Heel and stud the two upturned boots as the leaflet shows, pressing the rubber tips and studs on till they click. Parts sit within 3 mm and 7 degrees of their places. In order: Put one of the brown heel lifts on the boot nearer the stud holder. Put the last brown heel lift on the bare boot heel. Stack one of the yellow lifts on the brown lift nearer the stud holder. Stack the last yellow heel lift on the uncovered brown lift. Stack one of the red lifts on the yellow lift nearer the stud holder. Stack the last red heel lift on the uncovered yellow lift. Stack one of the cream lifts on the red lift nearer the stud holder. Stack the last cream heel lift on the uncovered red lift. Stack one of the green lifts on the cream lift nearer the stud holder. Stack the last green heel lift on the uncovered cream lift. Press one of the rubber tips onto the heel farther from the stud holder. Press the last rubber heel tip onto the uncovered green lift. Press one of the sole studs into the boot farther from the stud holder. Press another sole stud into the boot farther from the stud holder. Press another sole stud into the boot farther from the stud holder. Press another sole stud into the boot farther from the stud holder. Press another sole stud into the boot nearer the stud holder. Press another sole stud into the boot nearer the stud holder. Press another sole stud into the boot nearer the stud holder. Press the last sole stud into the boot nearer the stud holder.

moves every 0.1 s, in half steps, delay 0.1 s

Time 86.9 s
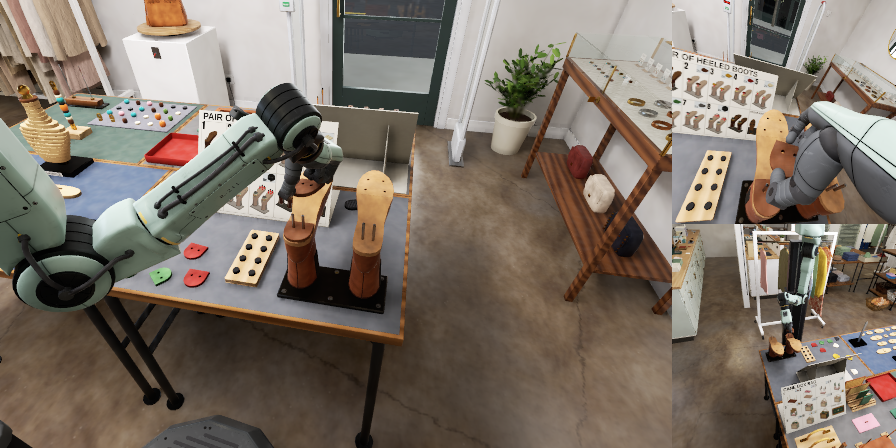C540 R485605403473595516552500586031t522522633i521590634m508554576r487551568e415584330

R578510463511476521500
R578510463506478517500
R574510466504478514500
R570514468503478508500
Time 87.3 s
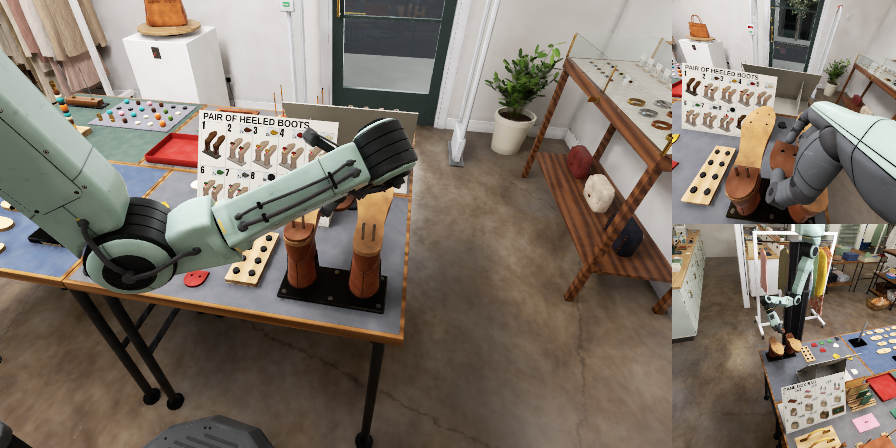C540 R501607395456588517536500593031t522522633i521590634m508554576r487551568e436580334

R568520469500478502500
R553526475498484500500
R532530486498492498500
R513522494
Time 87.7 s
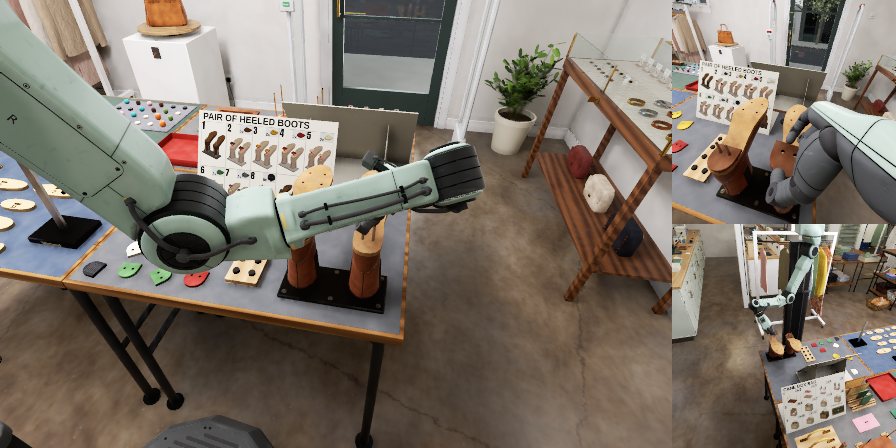C540 R514612389451586511522500598031t522522633i521590634m508554576r487551568e455571335

R502508498500500498500
hold
R498500500
hold
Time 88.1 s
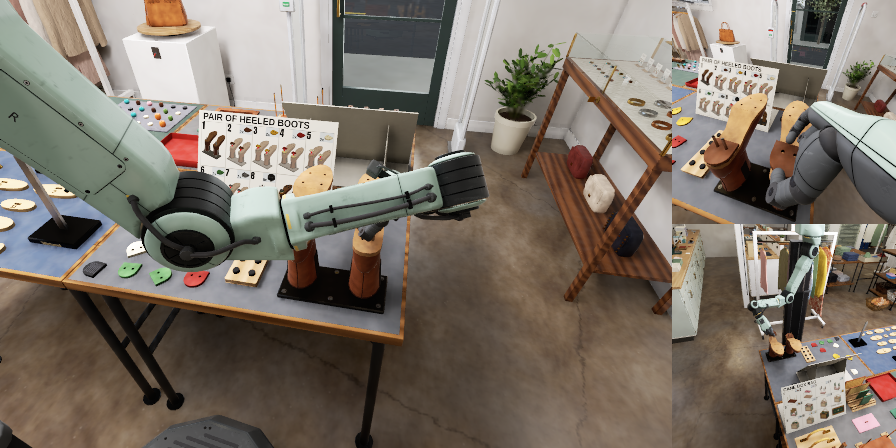C540 R515614388451587510522500598031t522522633i521590634m508554576r487551568e457570335

hold
R500500500500498500500
R498504500
R498506500502498498500
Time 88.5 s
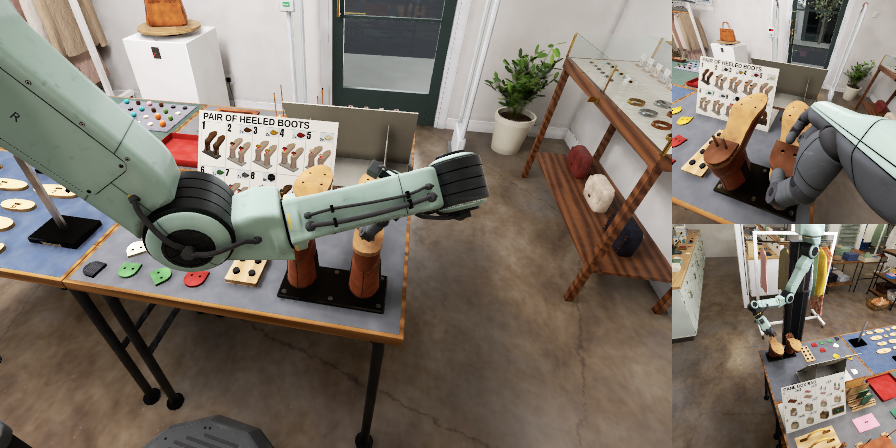C540 R515614388451587510521500598031t522522633i521590634m508554576r487551568e457570335

R498506500501498496500
R500506500501498496500
R500508502
R501510504
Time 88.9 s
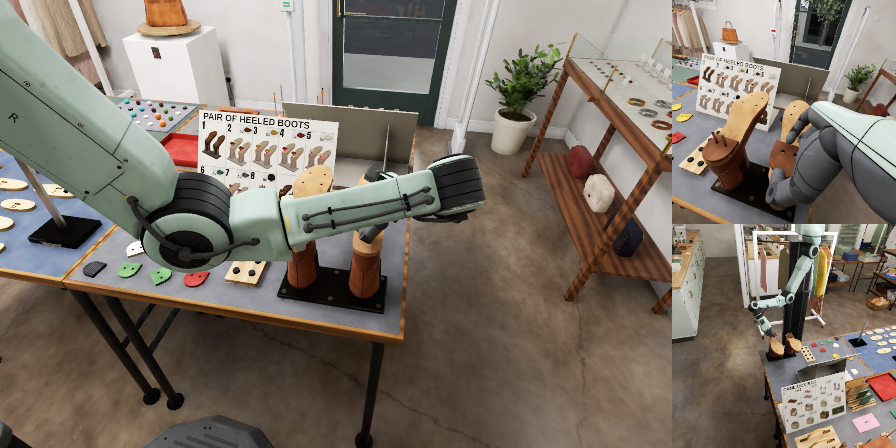C540 R515616388453588510519499598031t522522633i521590634m508554576r487551568e456571335

R501510504
R500510502
R500510500
R500510500
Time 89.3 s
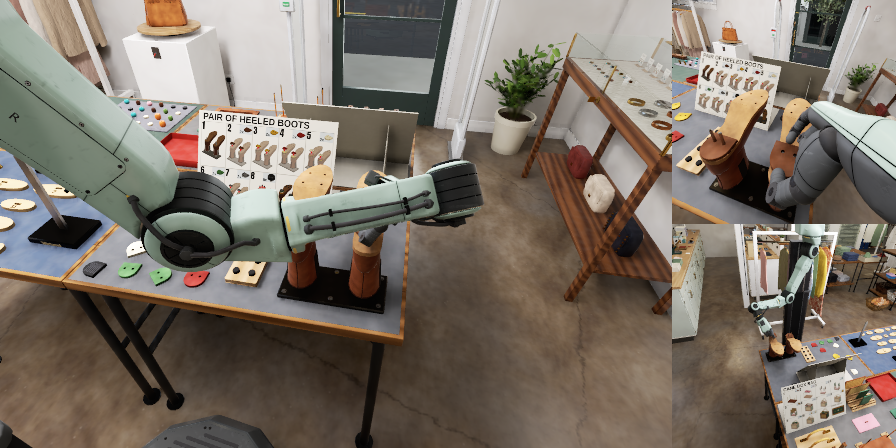C540 R515618389453588510519499598031t522522633i521590634m508554576r487551568e456571335

R498510500
R500510500
R500510500
R500510500
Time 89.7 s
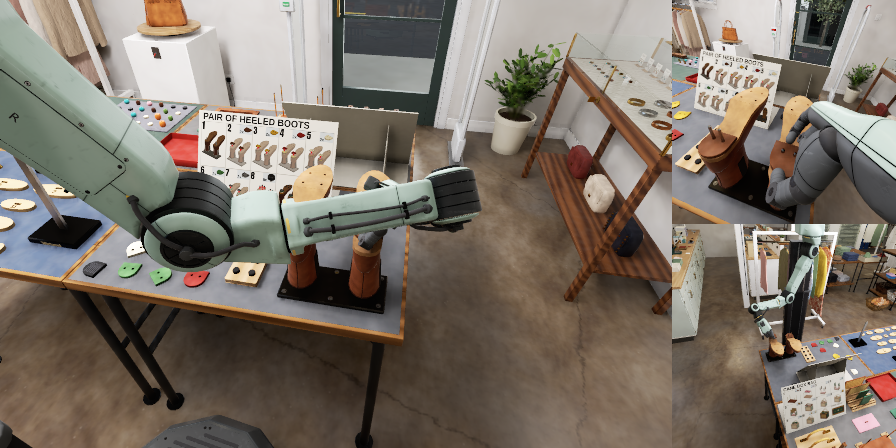C540 R515620389453588510519499598031t522522633i521590634m508554576r487551568e456571335

R500510500
R498510500
R498510500
R500510500t499508498
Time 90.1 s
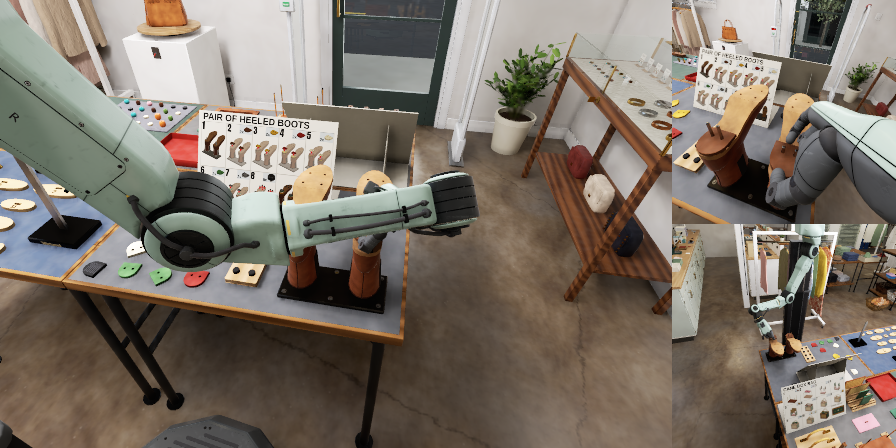C540 R515622389453588510519499598031t522522633i521590634m508554576r487551568e456571335

R500510500
R500508500
R500506500
hold
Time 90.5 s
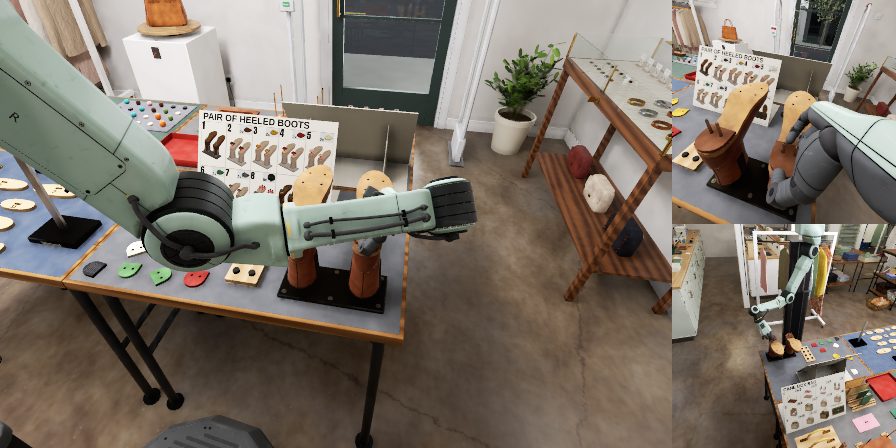C540 R515624389453588510519499598031t522522633i521590634m508554576r487551568e456571335

hold
hold
R500500500500498502500
R500502500501498506500
R500506500501500508500
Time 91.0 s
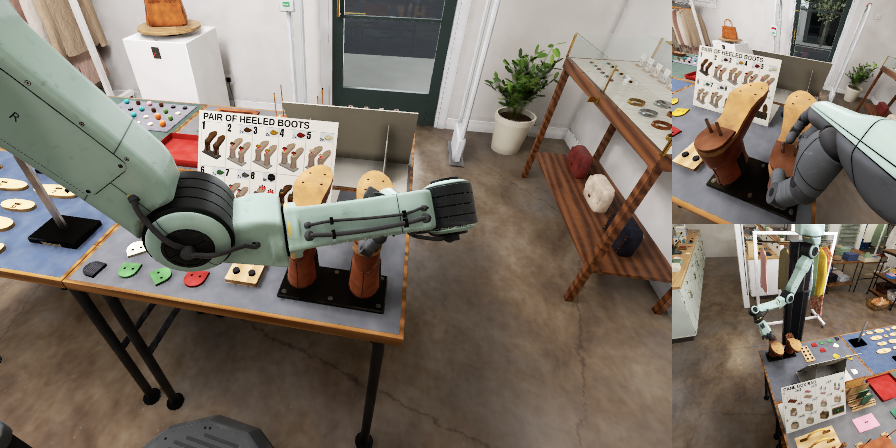C540 R515624389453588510519499598031t522522633i521590634m508554576r487551568e457570335

R500508500
R500508500
R500508500
R498508500
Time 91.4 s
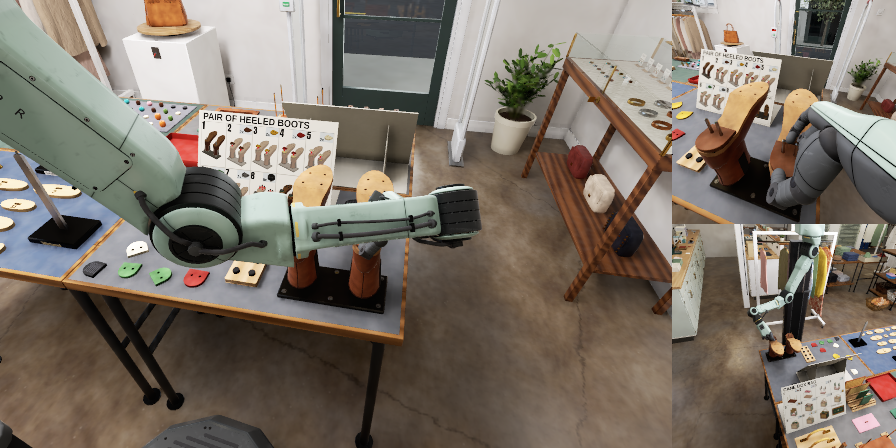C540 R515626389450586511519499598031t521522632i521590634m508554576r487551568e459569336

R498506500
R500504500
hold
hold
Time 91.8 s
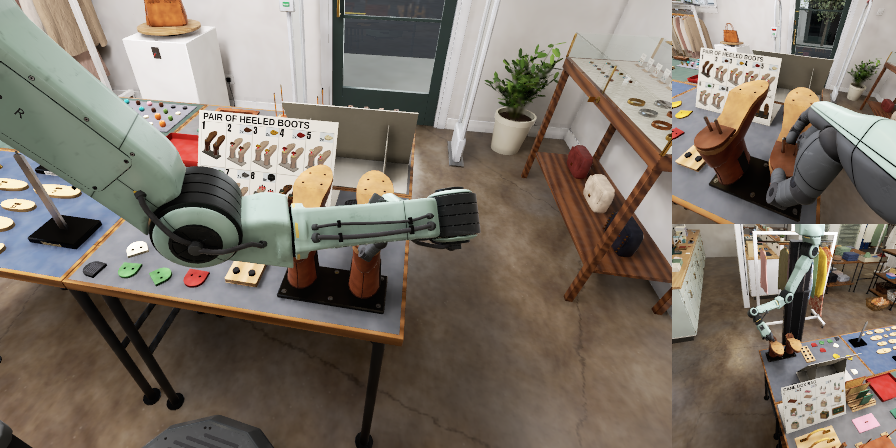C540 R515627389450586511519499598031t522522632i521590634m508554576r487551568e459569336

Rt500504499i500496499
R500498500t501500500i500499500
R498494500t500499501i500501501
R498488500t499499502i500501502
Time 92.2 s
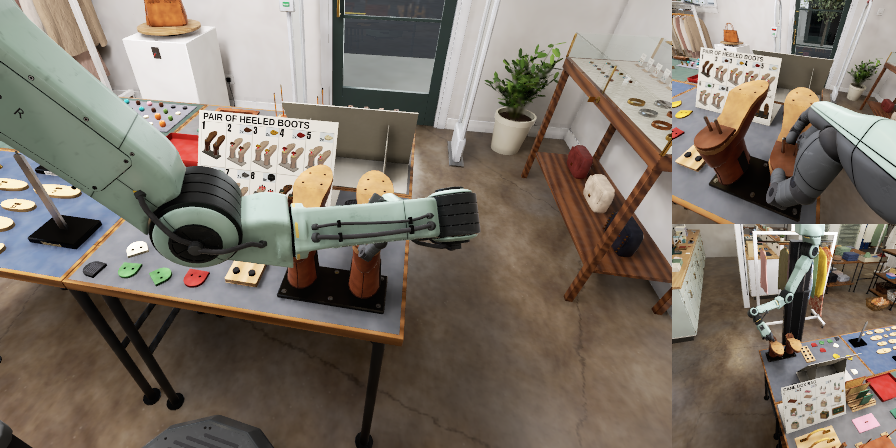C540 R515627389450586510519499598031t522522632i521590634m508554576r487551568e459569336

R500480500t499498503i500502503
R500472500t499499503i499502503
R500466500t499499503i499502504m500500501r500499501
R496462503t499498502i499501501m500499506r500498506
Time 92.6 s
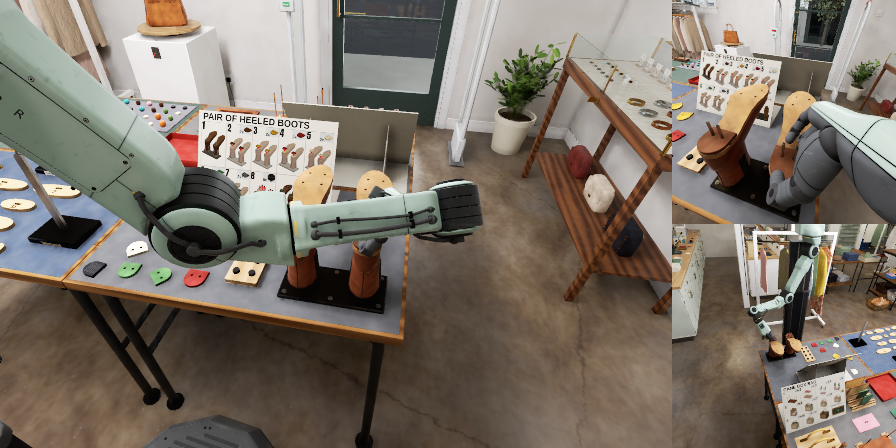C540 R515623389450586511519499598034t521520635i521593637m508554576r487551568e459569336

R487454508500504500500i500501500m500498509
R472450514500508500500i500501500m500498509r500499507
R451458523500512498500t500499500m500500507r500499506
R435468531500516498500r500499505
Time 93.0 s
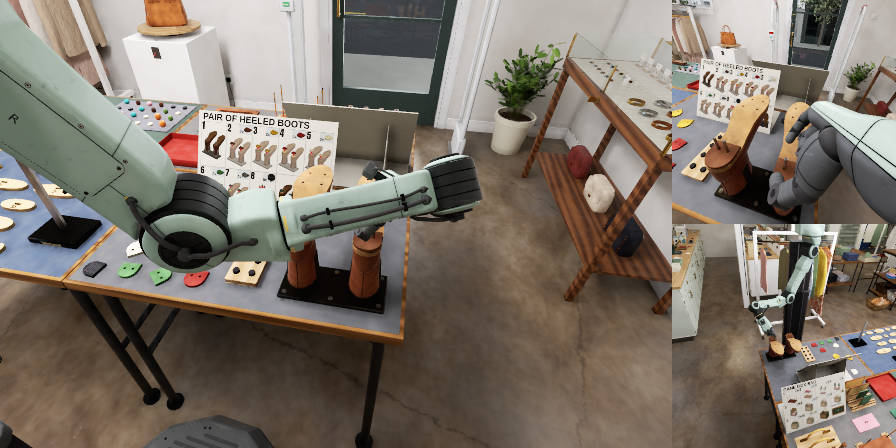C540 R512613390451586512522499598036t520518637i520594638m508552585r487549574e454572335

R428476536497518494500m500501503
R426482538494520489500
R425484540494520485500r500500501
R423486541491520481500
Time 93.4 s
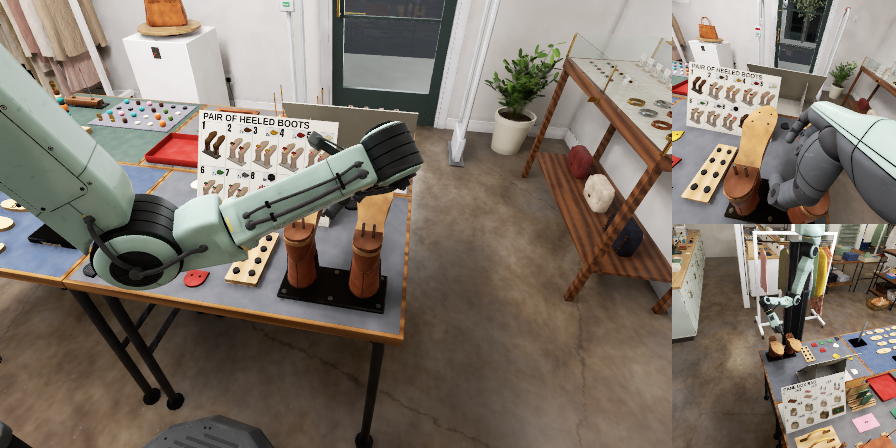C540 R498607398458590516535500594037t520518637i520595639m508552589r487548579e436580335

R421488541489520475500
R424492538487518476500
R432496535487516478500
R440498532487516480500
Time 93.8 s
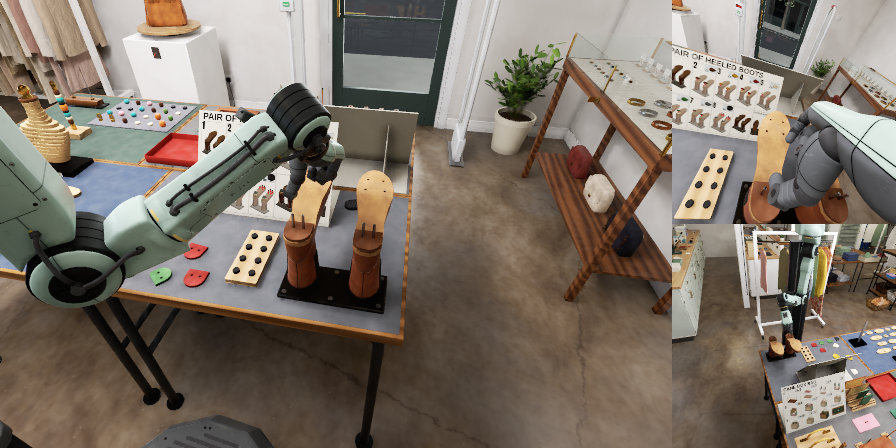C540 R482605406477597512549500587037t520518637i520595639m508553590r487548580e416584331

R443502530487514481500
R445504529490514483500
R442508532492514487500
R438514534492516489500
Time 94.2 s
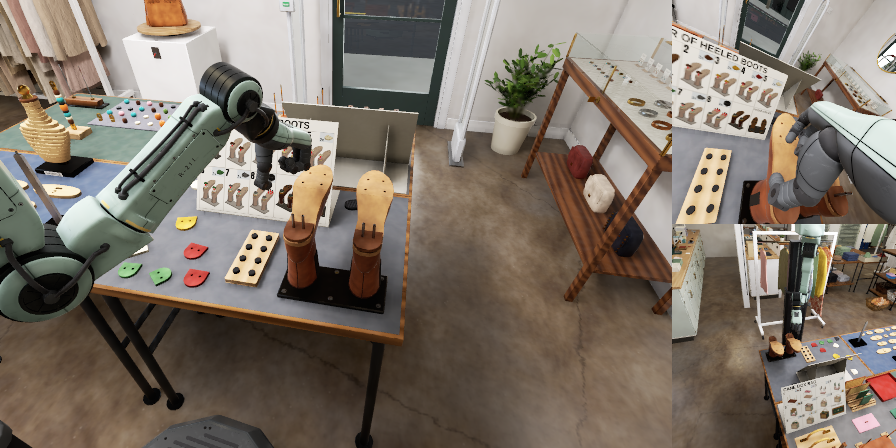C540 R470605413493600505559501581037t520518637i520595639m508553590r487548580e406585326

R436520535493516491500
R432526537496518497500
R429530540498520500500
R423536542500522500500
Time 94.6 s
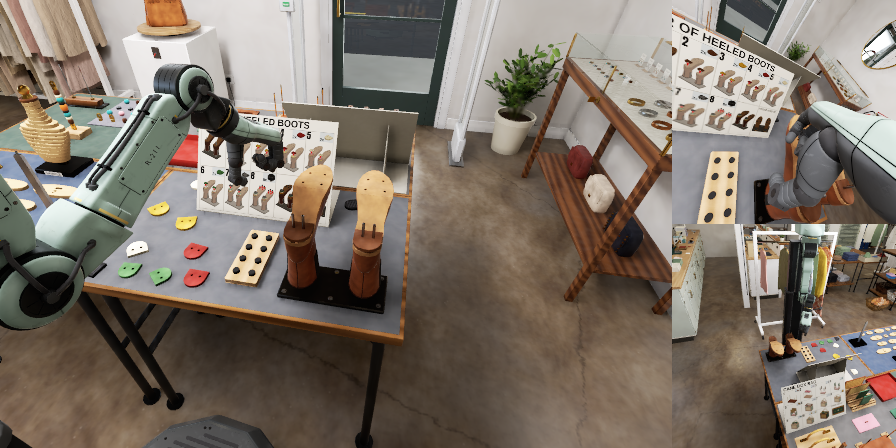C540 R456609420500600500569500572037t520518637i520595639m508553590r487548580e405585323

R419542545502524502500
R417544545504524503500
R417544545505524505500
R415546546507524507500
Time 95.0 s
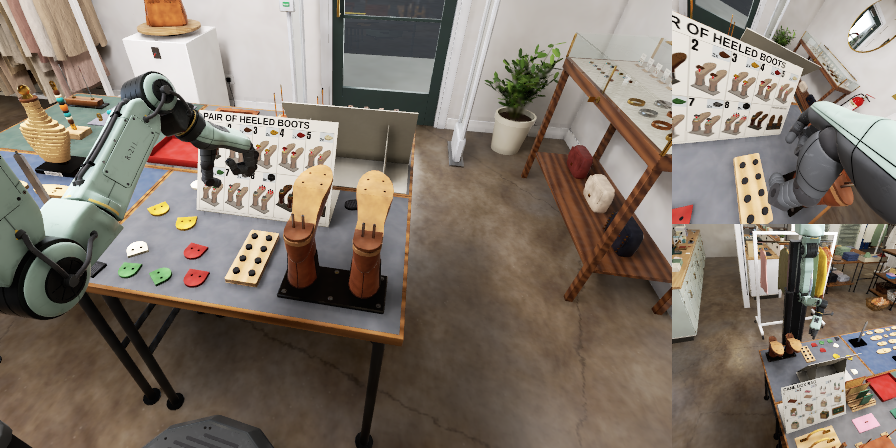C540 R438618430500600501581500558037t520518637i520595639m508553590r487548580e406585326

R415544546511524507500
R417542545513524506500
R417542543513524506500
R415542544511524507500
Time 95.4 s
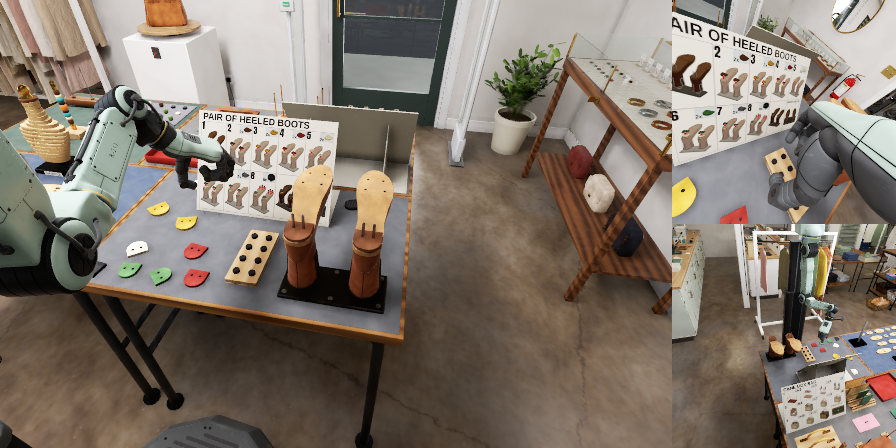C540 R419628440497600508591499542037t520518637i520595639m508553590r487548580e405584334

R415544546509524505500
R415542546507524505500
R417542545504524503500
R430538537502520502500
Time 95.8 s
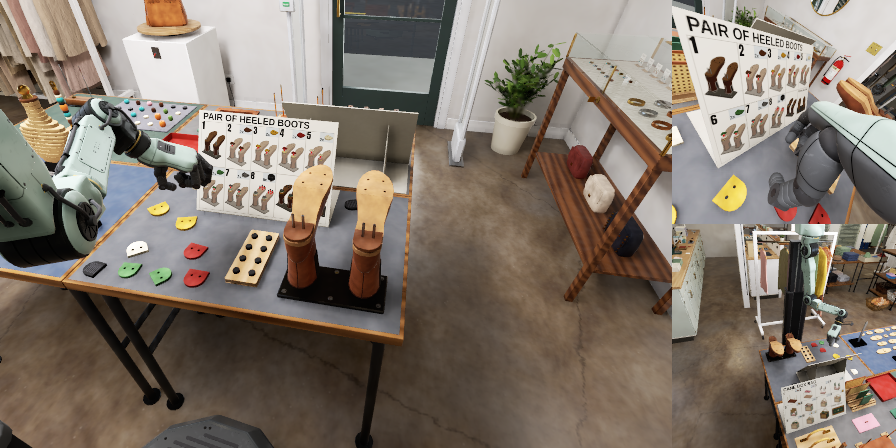C540 R400638451496599516597500524037t520518637i520595639m508553590r487548580e399582348

R447530527500514502500
R468520516500508502500
hold
hold
